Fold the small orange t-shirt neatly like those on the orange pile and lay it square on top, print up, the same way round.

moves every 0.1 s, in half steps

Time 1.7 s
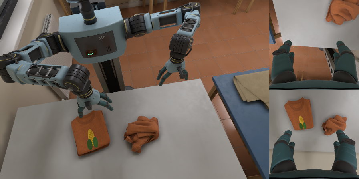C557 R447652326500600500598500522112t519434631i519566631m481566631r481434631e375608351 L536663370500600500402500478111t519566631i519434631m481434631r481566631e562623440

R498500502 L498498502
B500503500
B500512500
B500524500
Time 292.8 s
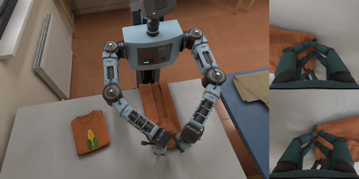C557 R517729299500600502504498600000t518502629i519517630m481510632r481494632e461668351 L548729304500600502531502405000t518495628i519485629m481492631r481507631e587667369

R500492500
L502496500496500499500
hold
R500498502 L500498502
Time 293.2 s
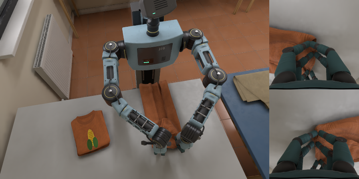C557 R517728299500600500504500600000t518502630i519517630m481510632r481494632e461668351 L548728303500600500531500405000t518495628i519485629m481492631r481507631e588667369

hold
hold
Lt500504499
Lt500513501
Lt500513501i500532479
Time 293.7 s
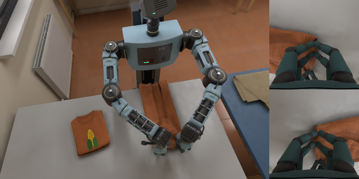C557 R517728299500600500504500600000t518502630i519517630m481510632r481494632e461668351 L548728303500600500531500405000t518509630i519499624m481492631r481507631e588667369

Lt500515501
Lt500516500
Lt500512500
hold
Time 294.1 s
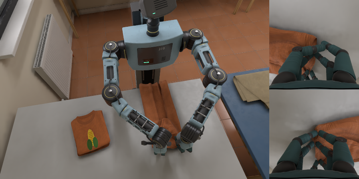C557 R517728299500600500504500600000t518502630i519517630m481510632r481494632e461668351 L548728303500600500531500405000t518526631i519518609m481492631r481507631e588667369

Lt500503500
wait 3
Li500491508
Li500489511
Li500488510
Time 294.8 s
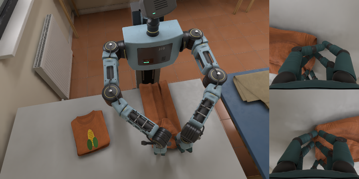C557 R517728299500600500504500600000t518502630i519517630m481510632r481494632e461668351 L548728303500600500531500405000t518528631i519513614m481492631r481507631e588667369

Li500487509
Li500487509
Li500486508
Li500486507
